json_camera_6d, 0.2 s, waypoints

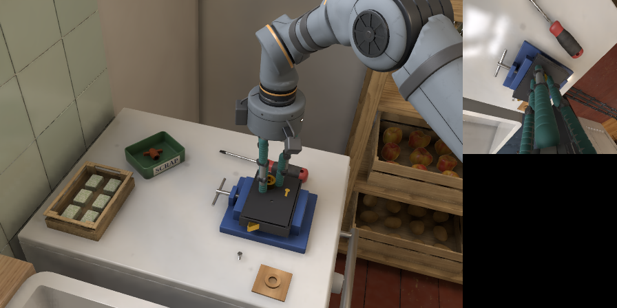R 74 51 926, -2 76 65, 53 -54 65, 28. Camera 714, 4 -75 -66
{"arm": {"position": [0.074, 0.051, 0.926], "rotation": [-0.850, -0.358, 0.385, 0.525, -0.544, 0.654], "gripper": 0.028}}

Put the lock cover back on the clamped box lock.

{"arm": {"position": [0.074, 0.053, 0.926], "rotation": [-0.850, -0.364, 0.380, 0.525, -0.547, 0.652], "gripper": 0.017}}
